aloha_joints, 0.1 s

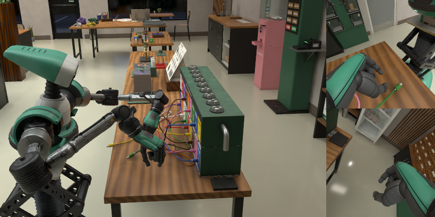R joints 99 83 -69 123 73 -83 48, 475 -328 263, 1 0 -100, 99 -17 1, 14, tips 15 27 124, 15 67 125, 7 43 74, -10 40 66, -21 39 59. L joints 70 50 -59 90 119 -100 -46, 413 177 137, -47 4 -88, 12 99 -2, 13, tips 15 -27 124, 15 -67 126, 7 -43 74, -10 -40 66, -22 -39 59. Torso joints 226. Base. Camera 469 -1383 875, 4 93 -36, 100 -5 -2
[1.230, 0.867, -1.023, 1.563, 2.071, -1.738, -0.803, 0.14, 0.015, -0.027, 0.124, 0.015, -0.067, 0.126, 0.007, -0.043, 0.074, -0.010, -0.040, 0.066, -0.022, -0.039, 0.059, 1.722, 1.452, -1.212, 2.140, 1.273, -1.443, 0.846, 0.14, 0.015, 0.027, 0.124, 0.015, 0.067, 0.125, 0.007, 0.043, 0.074, -0.010, 0.040, 0.066, -0.021, 0.039, 0.059, 0.226, 0.000, 0.000, 0.000]

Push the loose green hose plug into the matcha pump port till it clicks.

[1.198, 0.785, -1.077, 1.507, 2.003, -1.874, -1.061, 0.14, 0.015, -0.026, 0.124, 0.015, -0.067, 0.125, 0.007, -0.044, 0.073, -0.010, -0.040, 0.066, -0.021, -0.039, 0.058, 1.723, 1.453, -1.212, 2.140, 1.274, -1.442, 0.846, 0.14, 0.015, 0.026, 0.124, 0.015, 0.067, 0.125, 0.006, 0.043, 0.073, -0.010, 0.040, 0.066, -0.021, 0.039, 0.060, 0.226, 0.000, 0.000, 0.000]
